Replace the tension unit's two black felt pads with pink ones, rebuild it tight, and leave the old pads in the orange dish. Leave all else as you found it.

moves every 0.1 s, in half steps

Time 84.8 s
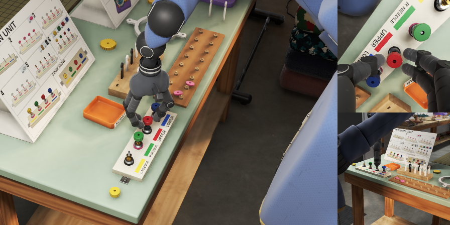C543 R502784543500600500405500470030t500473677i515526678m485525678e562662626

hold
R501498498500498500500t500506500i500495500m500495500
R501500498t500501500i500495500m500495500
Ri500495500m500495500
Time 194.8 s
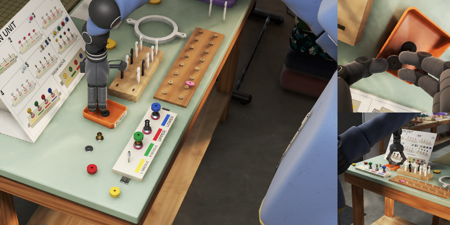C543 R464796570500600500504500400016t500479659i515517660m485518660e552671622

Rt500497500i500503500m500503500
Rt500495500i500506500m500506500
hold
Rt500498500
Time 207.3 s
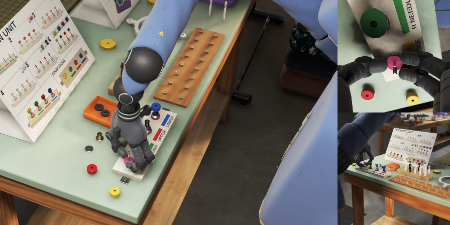C543 R489796512500600501572500431018t500479659i515519660m485519660e542659594

R501510498
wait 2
Rt500504498i500497499m500496498
Rt500501500i500499500m500499500
Rt500499500i500501500m500501500
Rt500498500i500502500m500502500
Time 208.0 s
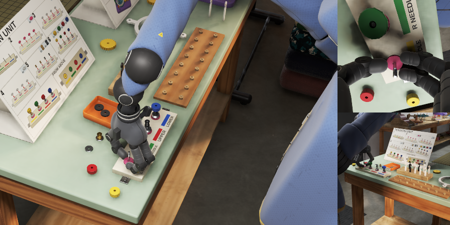C543 R489797512500600500572500431018t500479658i515519660m485519660e542660594

Rt500496500i500504500m500504500
Rt500496500i500505500m500504500
hold
hold
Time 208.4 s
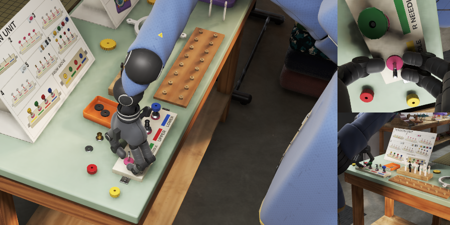C543 R489798512500600500572500431026t500475658i515523660m485523660e542661594

hold
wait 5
R501494498
R503474499e511482500
R503452499e520470499
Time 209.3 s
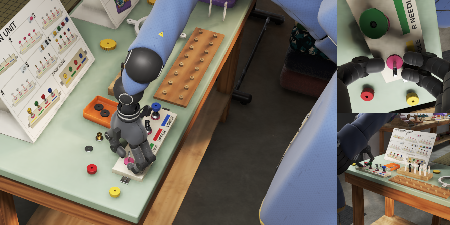C543 R489797512500600500572500431027t500474658i515524660m485524660e543659594

R501434498e527462501
R496428499500498500500
R475434510500488500500
R449452524500476500500
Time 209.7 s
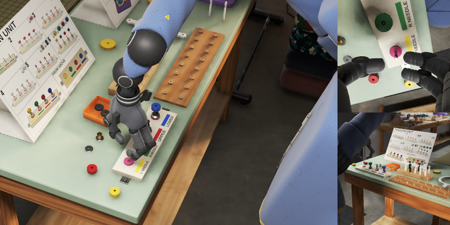C543 R488782513500600500575500433027t500474658i515524660m485524660e549651594

R418476539500466500500
R400496547501462498500e485500471
R404520544500464500500e476512466
R416538538501466503500e470524472
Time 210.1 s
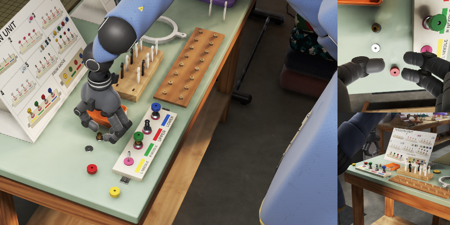C543 R468781523501600499589499455028t500474658i515524660m485524660e547650589

R444544527501478503500
R467536516
R487522506501498503500
R498508499
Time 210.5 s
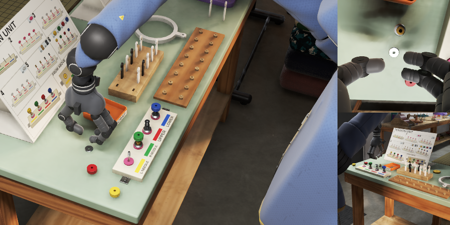C543 R460788527501600500593499464028t500474658i515524660m485524660e542655587

hold
hold
hold
R501516498
